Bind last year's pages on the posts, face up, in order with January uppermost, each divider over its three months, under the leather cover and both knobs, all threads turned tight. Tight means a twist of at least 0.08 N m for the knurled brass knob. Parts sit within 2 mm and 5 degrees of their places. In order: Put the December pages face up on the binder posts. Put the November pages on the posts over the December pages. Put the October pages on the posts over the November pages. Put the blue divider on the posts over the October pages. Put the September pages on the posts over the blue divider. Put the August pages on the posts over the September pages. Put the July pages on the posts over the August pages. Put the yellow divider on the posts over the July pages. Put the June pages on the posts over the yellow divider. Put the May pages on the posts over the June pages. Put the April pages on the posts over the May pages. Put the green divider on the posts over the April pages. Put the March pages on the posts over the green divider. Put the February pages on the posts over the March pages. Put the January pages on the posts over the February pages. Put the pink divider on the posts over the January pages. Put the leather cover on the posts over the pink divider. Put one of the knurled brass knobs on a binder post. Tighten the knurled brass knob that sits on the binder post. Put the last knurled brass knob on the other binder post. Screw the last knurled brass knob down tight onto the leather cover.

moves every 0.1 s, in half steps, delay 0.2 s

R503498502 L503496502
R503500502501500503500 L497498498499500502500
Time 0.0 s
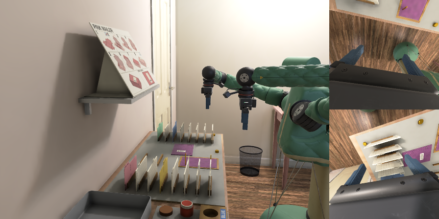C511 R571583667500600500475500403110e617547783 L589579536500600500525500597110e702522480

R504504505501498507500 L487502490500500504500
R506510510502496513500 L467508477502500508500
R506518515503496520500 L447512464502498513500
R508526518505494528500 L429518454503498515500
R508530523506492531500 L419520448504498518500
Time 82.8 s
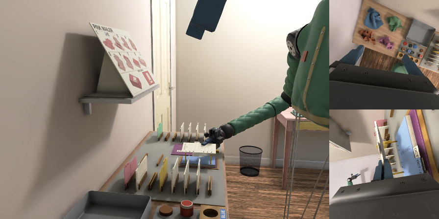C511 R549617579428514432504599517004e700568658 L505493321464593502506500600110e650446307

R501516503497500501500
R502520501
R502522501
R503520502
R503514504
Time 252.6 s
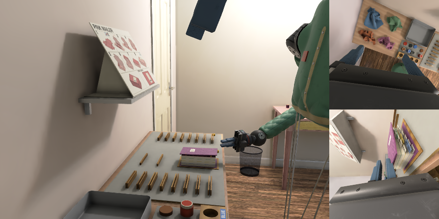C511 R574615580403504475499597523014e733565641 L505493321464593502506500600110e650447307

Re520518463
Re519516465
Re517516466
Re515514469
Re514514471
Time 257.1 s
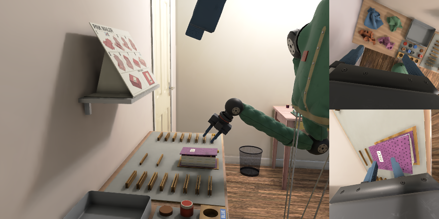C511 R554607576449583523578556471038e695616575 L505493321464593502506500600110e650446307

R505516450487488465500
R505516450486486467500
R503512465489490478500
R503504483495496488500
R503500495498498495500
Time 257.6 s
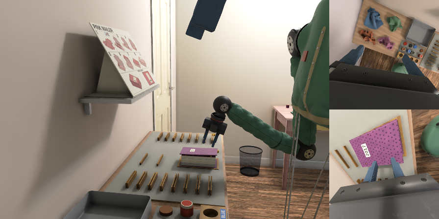C511 R554612565476596512592527471038e676621569 L505493321464593502506500600110e651446307

R505500496497498496500e485502506
R504500497497498496500e488500509
R497498494498498499500e480498528
R483490486498496503500e462490589
R477488480497494505500e444478650
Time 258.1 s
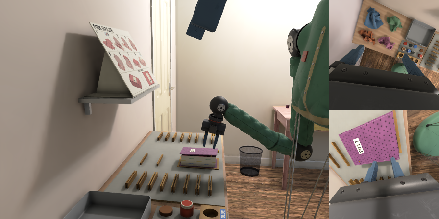C511 R554613562482598508594519473038e673621570 L505493321464593502506500600110e651446307

R485492485495494502500e435458683
R504502493496498495500e438442683
R519510506499502490500e442428676
R527512513500502488500e450430644
R521508507499500490500e465458579
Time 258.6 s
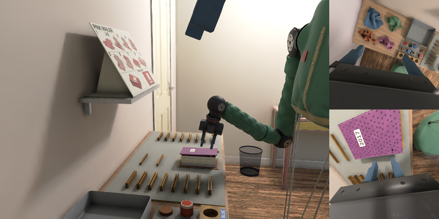C511 R551612558481598506595519476038e662613606 L505493321464593502506500600110e651446307

R510502499497500494500e477486524
R504500493496500495500e483498502
R503500495497498496500e484500500
R502502497497498496500e484500500
R501508489496496491500e473496503
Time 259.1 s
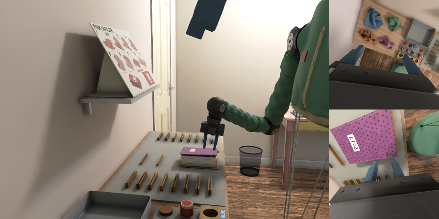C511 R554614558489599505596512475038e655603626 L505493321464593502506500600110e651446307

R503516479493494484500e458490506
R504524477493494484500e456484517
R503532486496496491500e466478529
R503532495e474476531
R502524501498500499500e482482524
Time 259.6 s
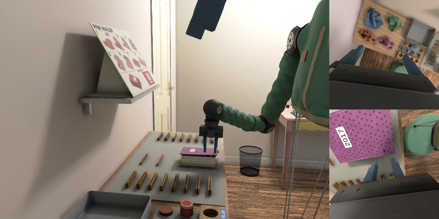C511 R554617554498600501598502479038e649601629 L505493321464593502506500600110e651446307

R503514502e483486518
R503506502e482486515
R502502501e485490510
hold
hold
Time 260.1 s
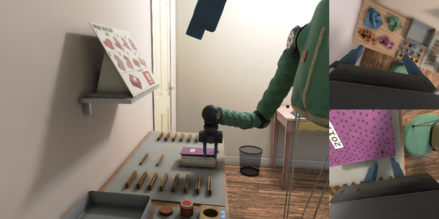C511 R554623553500600500598500479038e646596636 L505493321464593502506500600110e651446307

hold
hold
R503498504
R502498508
R503498511
R503498511
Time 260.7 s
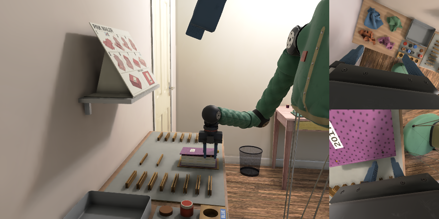C511 R554624553500600500598500479038e645595637 L505493321464593502506500600110e651446307

R504498509
R503498506
R503498506
hold
R502498505
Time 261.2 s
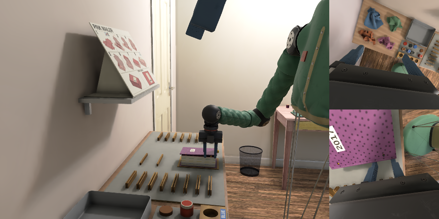C511 R555624555500600500598500479038e646594639 L505493321464593502506500600110e651446307

hold
hold
R501496498
R500492496e482498499
R501484494e473490508
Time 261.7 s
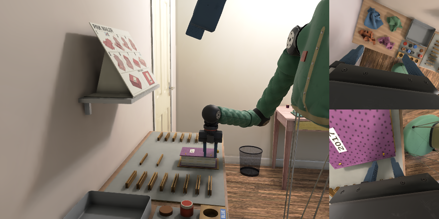C511 R555624556500600500598500479038e647594639 L505493321464593502506500600110e651446307

R501480498e470484513
R503482499e474484513
R502488501
hold
hold
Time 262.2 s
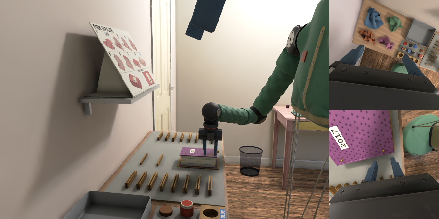C511 R554620555500600500598500479038e642591642 L505493321464593502506500600110e651446307

R507494513
R513490530
R521484557
R531480581
R535482597
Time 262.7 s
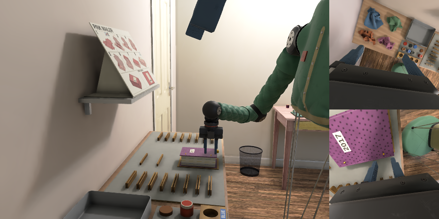C511 R556619558500600500598500479038e643589645 L505493321464593502506500600110e651446307

R537492603
R537506603
R537518603e565422564
R537526603e565420556
R537530603
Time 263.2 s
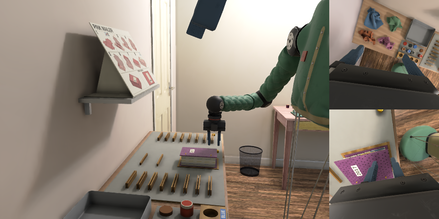C511 R565618584500600500598500479038e659570664 L505493321464593502506500600110e651446307

R534532599
R532534591
R526540569
R519542547
R511538522
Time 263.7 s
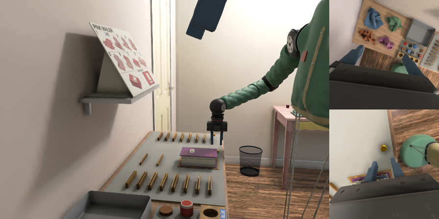C511 R574626608500600500598500479038e674546678 L505493321464593502506500600110e651446307

R504526509
R502514501
R502504501
hold
R501500503
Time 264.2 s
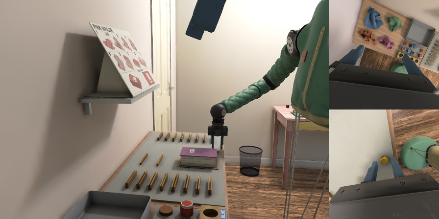C511 R576634612500600500598500479038e677544679 L505493321464593502506500600110e651446307

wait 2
R502502501
R502508501
R502516501
R503520499
R503518499
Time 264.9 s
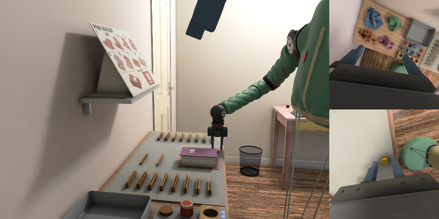C511 R575635612500600500598500479038e677545678 L505493321464593502506500600110e651446307

R502512501
hold
hold
R502498501500500500462
hold
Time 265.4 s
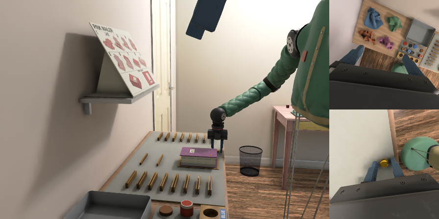C511 R575639612500600500598500479038e677547677 L505493321464593502506500600110e651446307

hold
hold
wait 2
R503492504500496500500
R502480501500494500500
R497462498500490500500e493490505
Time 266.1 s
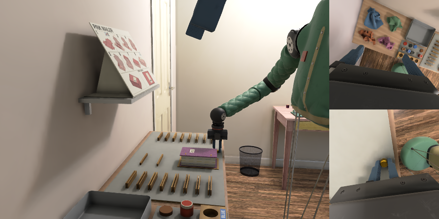C511 R575639612500600500598500479020e677548677 L505493321464593502506500600110e651446307

R491448491500484500500
R477438476500474500500
R460438462500468500500
R444436448500466500500
R435436444500464500500
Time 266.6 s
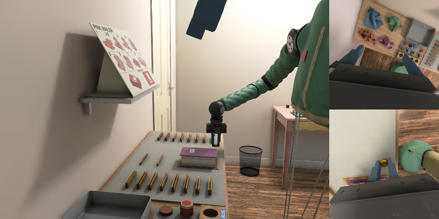C511 R572627608500600501600500495020e674545679 L505493321464593502506500600110e651446307

R434438438500462500500
R434446438498462499500
R431458434497462501500
R428474432499462502500e406564448
R424490431499462502500e401564439
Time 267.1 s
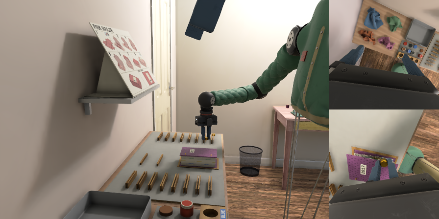C511 R554612593500600500596500528020e655557672 L505493321464593502506500600110e651446307

R423498428500462500500
R421502429500464500500
R428502435499466502500
R444502448499472502500
R463502464499480502500
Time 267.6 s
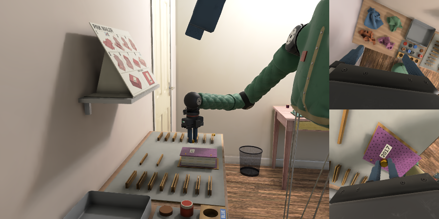C511 R533611575501600500581499558020e630571658 L505493321464593502506500600110e651446307

R482504483
R496504495
R503502502500500500500
R503500502
R501500503
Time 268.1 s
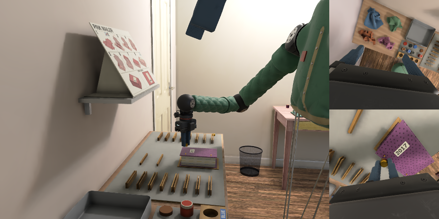C511 R526612568500600500574500568020e619574652 L505493321464593502506500600110e651446307

hold
R502498501
hold
hold
hold
hold
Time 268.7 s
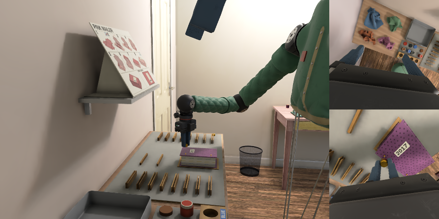C511 R526613568500600500573500568020e619574652 L505493321464593502506500600110e651446307

R503498502
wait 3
R503504502
R503512502
R502524501
R502532501
R502532501
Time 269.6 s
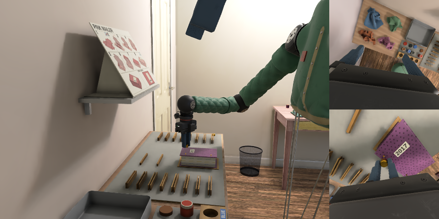C511 R526614568500600500573500568020e620574652 L505493321464593502506500600110e651446307

R503526504
R503518502
R502512501
R502508501
hold
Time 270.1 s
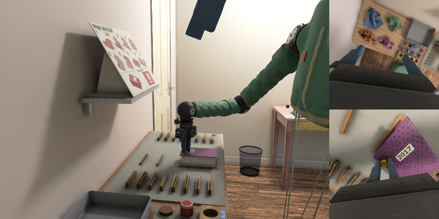C511 R526622568500600500573500568020e621576651 L505493321464593502506500600110e651446307

hold
hold
R503500502500524500500e503520481
R503500502500550500500
R503500502500578500500
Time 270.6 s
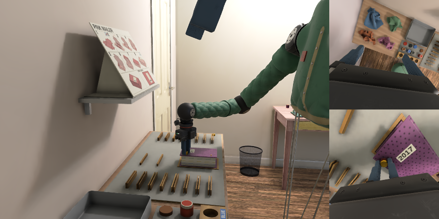C511 R526623568500600500573500568020e622576651 L505493321464593502506500600110e651446307

R503500502500598500500
R503500502500608500500e524562440
R503500502500610500500
R503500502500610500500
R504500500500610500500e526562421
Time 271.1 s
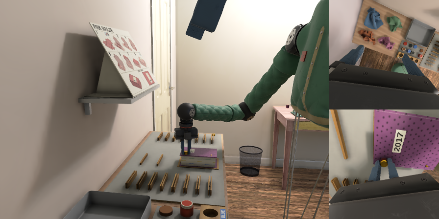C511 R526623568500600500600500504020e627587642 L505493321464593502506500600110e651446307

R504500500500614500500
R504500500499608502500
R504500500500592500500e507526458
R506500501498568499513e488492509
R506500501498538499500
